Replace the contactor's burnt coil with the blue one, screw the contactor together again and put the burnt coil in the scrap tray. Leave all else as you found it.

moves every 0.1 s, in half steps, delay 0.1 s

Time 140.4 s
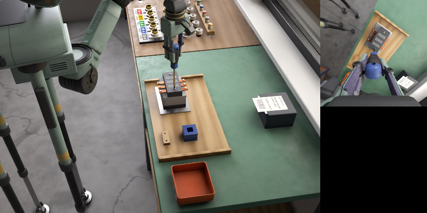C544 R508686513500600499569500572031e456660578

R504506502500374500500e502504500
R504506502500372500500e500502502
R503506504500376500500e498500502
R503506504502374500500e504504502
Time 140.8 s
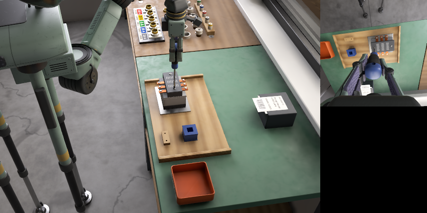C544 R509686513500600499487501599031e457661578

R503506504502372500500e502504502
R501506504502374500500e498500502
R499506504500384500500e488492500
R499506504502426500500
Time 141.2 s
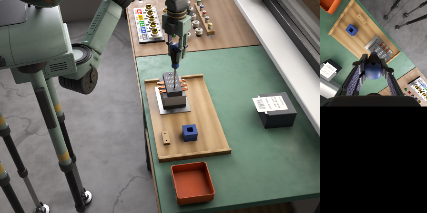C544 R510686514500600500409500542031e456660578

R500506502502468500500
hold
hold
R502500500
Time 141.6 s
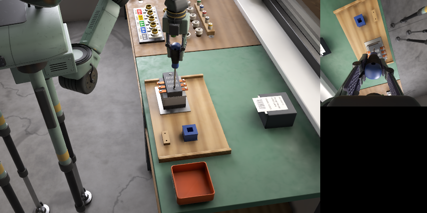C544 R509686514500600500402500520031e454659578

R502494500
R500490500e504502499
R498490500500504498500
R500494500500526500500
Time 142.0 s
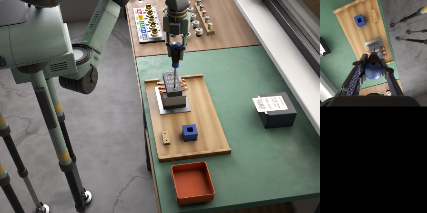C544 R509685514500600501402500520031e455659578

R502498500500552500500
R502500496500586500500
R501500496500610500500e542538503
R499500496502620500500e524522501
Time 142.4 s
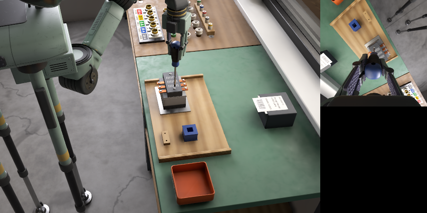C544 R510685514500600500415500553031e460664578

R497500496500622500500e506506499
R497500496500622500500e502502500
R498500498500622500500e500500500
R498500500500626500500e500500500
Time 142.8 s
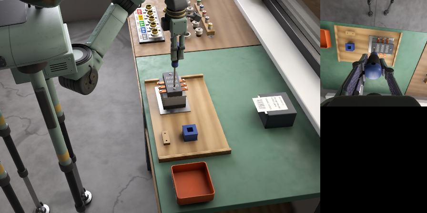C544 R509685513501600500497500600031e463667578

R496500499500626500500e498502502
R496498499500624500500e498500502
R496500499500626500500e498500502
R496500501500624500500e498500502
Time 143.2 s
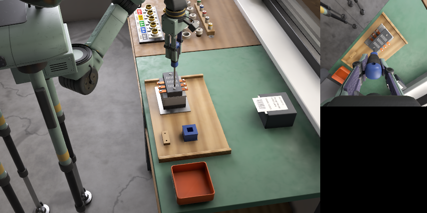C544 R509685513500600499577500564031e463667579

R496500503500622500500e496500501
R498500504500624500500e496498501
R498500502500624500500e496498501
R499498504500626500500e496496501
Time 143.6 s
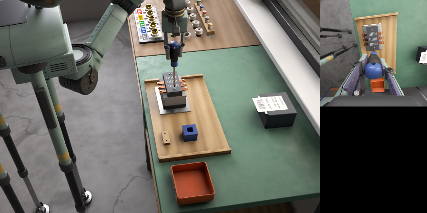C544 R508685514500600499600500492031e463667579

R499500504500624500500e496498501
R499500504500624500500e498498500
R501500504500624500500e498498500
R503498504500626500500e498496500
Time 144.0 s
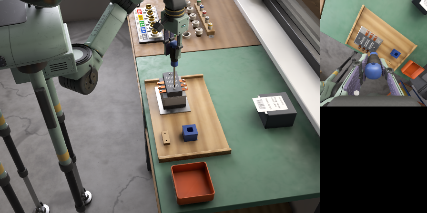C544 R508685514499600499556500417031e462667579

R504500502500616498500e498498500
R502500500500574498500e498498500
R500500500502530500500
hold
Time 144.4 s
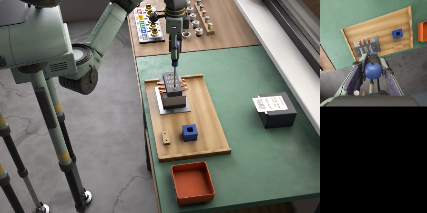C544 R508685515500600500481500402031e462666579

R500500500500500500500
hold
R498504500
R498510500498496498500
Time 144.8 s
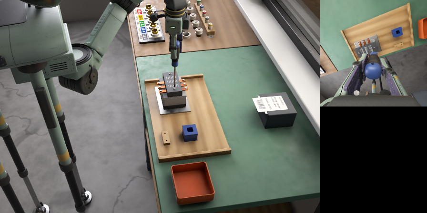C544 R508685515500600500480500402031e462666579

R498512500498476498500
R498508500500448500500
R499506496500416500500e455454492
R499506496500392500500e451450488
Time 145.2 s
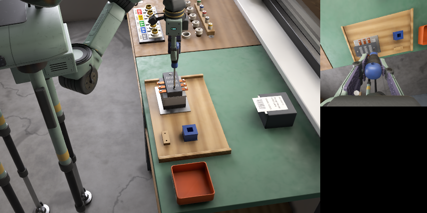C544 R508686515500600500505500400031e456662580

R499506496500376500500e471470490
R501506496500374500500e495492495
R502506496500376500500e504500499
R504504497500374500500e506502499
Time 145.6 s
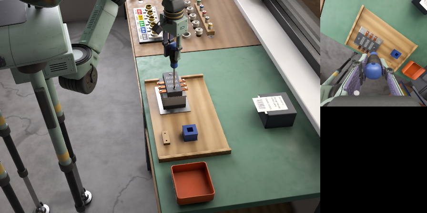C544 R507686514501600500572500431031e453658578

R504504497500372500500e506502499
R504504499500374500500e506502499
R504504499500376500500e504502501
R506504501500372500500e504504501
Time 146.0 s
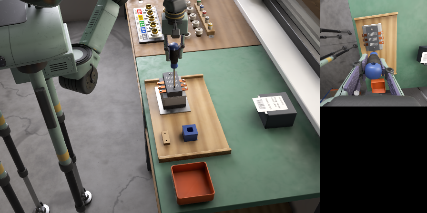C544 R508686513500600500597500524031e454658577

R506504501500374500500e504502499
R504504501502376500500e504502501
R504504502502376500500e502502500
R503504504502372500500e500502500
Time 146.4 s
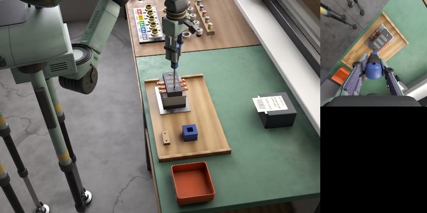C544 R509686513500600500542500591031e455658577

R503504504502372500500e500502502
R501504504502376500500e500500502
R501504504502376500500e498500502
R501504504502376500500e496500501
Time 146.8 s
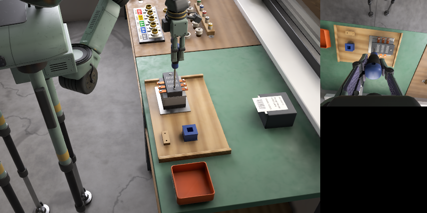C544 R510686514500600499455500589031e454659578

R499504506502376502500e496500501
R499504506500382502500e496500503
R498504504500424500500e498500502
R498504500502468500500
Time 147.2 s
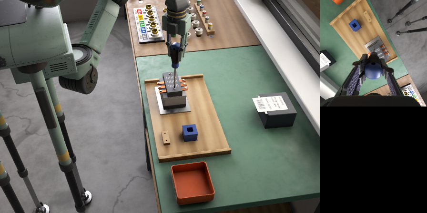C544 R509686515500600499404500526031e453658578

hold
hold
R500498502
R500494500e508504499
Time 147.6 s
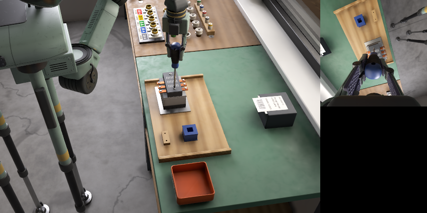C544 R509686515500600500402500520031e453658578

R500490500
R500490500500504500500
R500494498500526500500
R502498498500552500500
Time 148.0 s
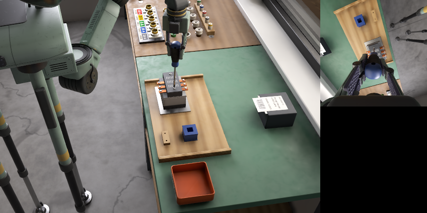C544 R509685515500600500403500523031e455659578

R502500496500584500500
R501500496500610500500e546542504
R499500496502620500500e528524500
R499500496502624500500e510506497
